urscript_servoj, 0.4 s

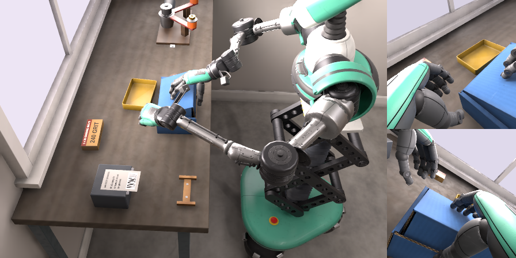R joints 64 25 -69 116 14 -88 77, 509 31 955, 28 14 -95, 96 -1 28, 89, tips 15 -5 125, 21 98 125, 4 100 125, -12 99 121, -27 96 106. L joints 83 52 -78 87 101 -45 9, 601 138 959, -10 -43 -90, -91 41 -10, 45, tips 15 -20 124, 21 -88 125, 4 -72 126, -13 -73 122, -27 -75 109. Torso joints 245. Base. Camera 444 1022 1905, 3 -66 -75, -100 -5 1
servoj([1.1237, 0.4366, -1.2005, 2.0306, 0.2458, -1.5393, 1.3412]) # right
rq_move(18) # right
set_thumb([0.015, -0.005, 0.125]) # right
set_index([0.021, 0.098, 0.125]) # right
set_middle([0.004, 0.100, 0.125]) # right
set_ring([-0.012, 0.099, 0.121]) # right
set_little([-0.027, 0.096, 0.106]) # right
servoj([1.4536, 0.9114, -1.3656, 1.5128, 1.7664, -0.7783, 0.1484]) # left
rq_move(134) # left
set_thumb([0.015, -0.020, 0.124]) # left
set_index([0.021, -0.088, 0.125]) # left
set_middle([0.004, -0.072, 0.126]) # left
set_ring([-0.013, -0.073, 0.122]) # left
set_little([-0.027, -0.075, 0.109]) # left
set_torso([0.245])
set_base([0.000, 0.000, 0.0000])

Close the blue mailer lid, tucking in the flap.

servoj([1.0922, 0.4618, -1.2864, 2.2132, 0.0295, -1.6487, 1.4380]) # right
rq_move(14) # right
set_thumb([0.015, -0.006, 0.124]) # right
set_index([0.021, 0.100, 0.125]) # right
set_middle([0.004, 0.099, 0.125]) # right
set_ring([-0.013, 0.101, 0.121]) # right
set_little([-0.028, 0.099, 0.105]) # right
servoj([1.4597, 1.1430, -1.4310, 1.7167, 1.4544, -0.5627, 0.3569]) # left
rq_move(155) # left
set_thumb([0.015, -0.026, 0.124]) # left
set_index([0.021, -0.085, 0.125]) # left
set_middle([0.004, -0.067, 0.125]) # left
set_ring([-0.013, -0.071, 0.122]) # left
set_little([-0.027, -0.074, 0.109]) # left
set_base([0.000, 0.000, 0.0001])
